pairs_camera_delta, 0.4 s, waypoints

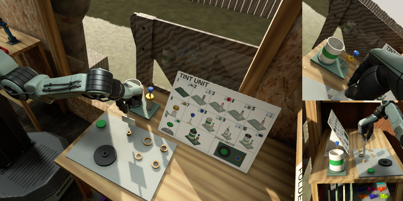R -94 28 802, -2 68 73, 58 -59 56, 0, tips 19 40 149, 22 62 150, 8 53 79, -14 50 71. Camera 770, 5 -71 -70

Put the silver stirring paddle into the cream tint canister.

position x=+6 y=-98 z=+6 rotation rx=-0.2 ry=+2.1 rz=+2.4 thumb thumb_x=+1 thumb_y=+8 thumb_z=-2 index index_x=+0 index_y=-1 index_z=-1 middle middle_x=+0 middle_y=+0 middle_z=+0 ring ring_x=+0 ring_y=-1 ring_z=+0
